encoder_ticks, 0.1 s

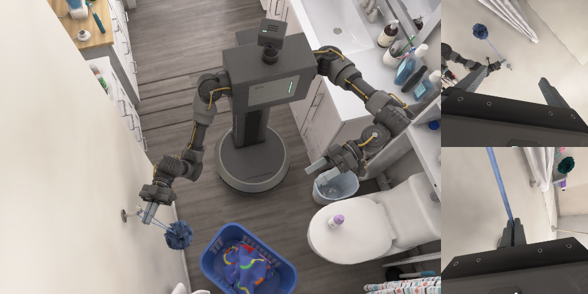R joints 40 23 33 121 -26 -64 32, 572 -588 1395, 86 -48 17, 44 87 22, 3. L joints 102 18 -45 80 -65 11 31, 590 -31 1517, 25 -93 -27, 55 -10 83, 110. Torso joints 834. Camera 855 -358 2559, -38 6 -92, 23 97 -4
2502,2311,2425,3420,1758,1317,2412,3,3208,2256,1535,2956,1310,2175,2402,110,834

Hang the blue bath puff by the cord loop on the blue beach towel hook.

2483,2332,2424,3413,1744,1336,2386,0,3207,2257,1534,2952,1310,2177,2399,110,833
